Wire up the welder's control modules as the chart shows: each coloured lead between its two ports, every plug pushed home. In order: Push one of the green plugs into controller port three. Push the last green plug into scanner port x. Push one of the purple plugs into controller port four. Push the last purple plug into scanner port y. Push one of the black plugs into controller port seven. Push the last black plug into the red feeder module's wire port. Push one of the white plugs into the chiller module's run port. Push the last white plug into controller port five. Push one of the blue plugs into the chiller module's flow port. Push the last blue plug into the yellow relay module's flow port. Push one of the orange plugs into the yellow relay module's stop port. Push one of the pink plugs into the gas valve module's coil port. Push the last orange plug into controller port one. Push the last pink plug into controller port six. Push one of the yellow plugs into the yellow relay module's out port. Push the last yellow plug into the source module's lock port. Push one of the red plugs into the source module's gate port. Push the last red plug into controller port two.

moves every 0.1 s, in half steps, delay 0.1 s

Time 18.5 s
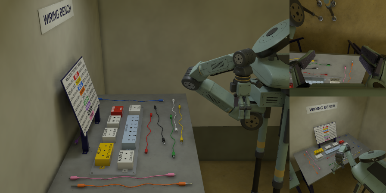C522 R597653575500600500499500400120e555635643

hold
R500494500
R500480500e500482500
R500466500e500464500
R500462500e498458501
R500470500e498466501
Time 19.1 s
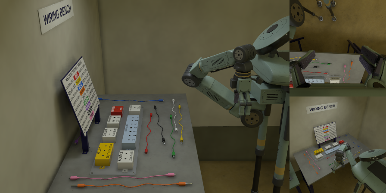C522 R597647575500600500499500400120e555631642

R500484500
R500496500
hold
hold
hold
B501498500
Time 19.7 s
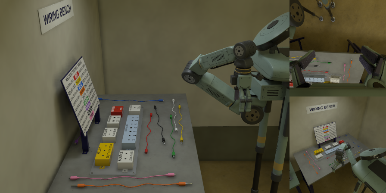C522 R597644575500600500499500400120e555627643

B503495500
B505491499
B506487499
B508483499
B511480498
